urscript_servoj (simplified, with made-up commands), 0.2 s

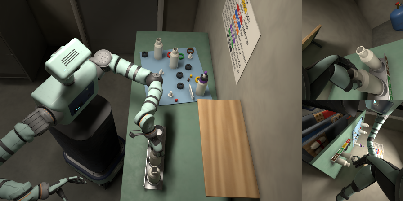R joints -30 78 53 122 146 -59 -94, 406 -378 247, 84 9 -53, -10 99 0, 81, tips 13 -10 103, 18 89 104, 3 90 105. L joints 89 31 -56 89 84 -100 85, 578 -25 177, 0 0 -100, -95 30 0, 25, tips 12 -19 104, 21 -55 105, 4 -58 105. Torso joints 204. Base. Camera 792 -420 1306, -29 47 -83, 85 53 0
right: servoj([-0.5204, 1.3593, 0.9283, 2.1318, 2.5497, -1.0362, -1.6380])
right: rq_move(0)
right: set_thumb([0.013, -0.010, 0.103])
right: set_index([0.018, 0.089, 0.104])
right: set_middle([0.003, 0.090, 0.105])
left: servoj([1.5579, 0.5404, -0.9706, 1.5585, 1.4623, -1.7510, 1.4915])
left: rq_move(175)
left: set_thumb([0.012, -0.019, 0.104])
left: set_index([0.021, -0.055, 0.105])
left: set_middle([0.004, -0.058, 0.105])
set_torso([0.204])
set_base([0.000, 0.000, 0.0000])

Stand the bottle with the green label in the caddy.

left: servoj([1.5470, 0.5399, -0.9754, 1.5651, 1.4487, -1.7436, 1.4929])
left: rq_move(221)
left: set_thumb([0.014, -0.045, 0.095])
left: set_index([0.018, -0.042, 0.100])
left: set_middle([0.004, -0.044, 0.100])
set_base([0.000, 0.000, -0.0001])
